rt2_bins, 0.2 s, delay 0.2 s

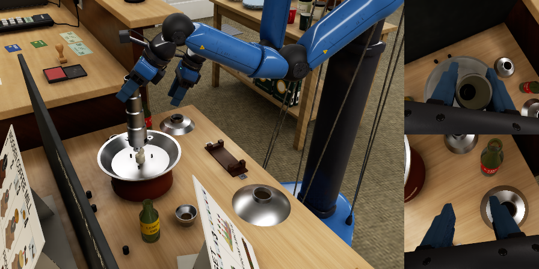R 487 -254 163, 42 -18 -89, -39 -92 0, 53. L 716 -115 317, 48 -43 -76, -66 -75 0, 40. Base. Camera 1050 693 769, -48 -67 -57, -81 58 1

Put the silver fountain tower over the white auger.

0 128 128 128 128 128 128 113 128 129 115 128 128 128 173 128 128 128
